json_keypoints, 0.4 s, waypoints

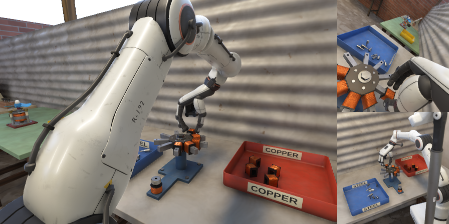R 654 237 152, 0 0 -100, -17 99 0, 35, tips 21 39 176, 34 94 178, 9 95 178, -14 57 94, -31 55 84. Base. Camera 33 -207 414, 71 66 -24, 67 -74 -3
{"arm": {"points": [653.8, 237.3, 271.7, 658.5, 210.2, 151.8, 649.1, 263.9, 151.7], "thumb": [21.3, 38.6, 176.5], "index": [33.5, 94.0, 177.8], "middle": [9.1, 94.8, 178.1], "ring": [-13.8, 56.5, 94.1], "little": [-30.6, 55.3, 84.3]}, "base": [0.0, 0.0, 0.000]}

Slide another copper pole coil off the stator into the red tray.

{"arm": {"points": [653.3, 237.3, 266.8, 658.5, 210.4, 146.9, 649.2, 263.6, 146.7], "thumb": [21.3, 38.4, 176.6], "middle": [9.1, 94.1, 178.0], "ring": [-13.8, 56.4, 93.5], "little": [-30.4, 55.3, 84.2]}, "base": [0.0, 0.1, 0.001]}
